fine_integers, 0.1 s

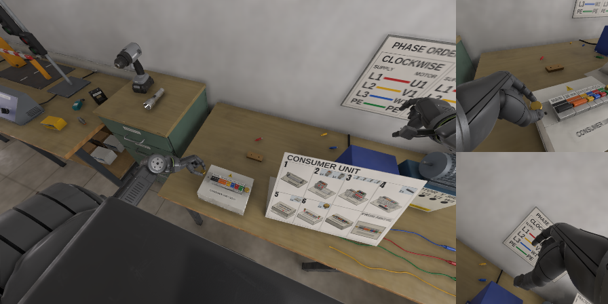R 584 -274 1192, 46 0 -89, 89 0 46, 42, tips 13 2 104, 13 77 105, 5 37 63, -8 34 56, -18 33 50. L 393 255 881, 0 -63 -77, -100 -1 0, 7, tips 14 -26 104, 14 -53 105, 6 -38 53, -9 -36 47, -18 -35 43. Base. Head 22 55. Camera 119 27 1506, 53 21 -82, 37 -93 0
58358,-27375,119241,19525,19539,4847,4197,1286,215,10434,1281,7668,10486,518,3676,6269,-792,3355,5583,-1809,3297,5050,39324,25516,88084,18346,-18153,6485,728,1393,-2573,10419,1357,-5326,10488,585,-3796,5290,-859,-3610,4729,-1794,-3469,4300,0,0,0,3828,9596

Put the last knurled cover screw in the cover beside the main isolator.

58355,-27378,119243,19519,19535,4850,4162,1292,268,10481,1285,7671,10484,519,3676,6279,-792,3354,5591,-1799,3298,5058,39342,25147,88034,18347,-18156,6482,0,1459,-3532,10132,1475,-4408,10202,586,-3797,5282,-888,-3551,4679,-1757,-3472,4306,-1,8,2,3828,9596
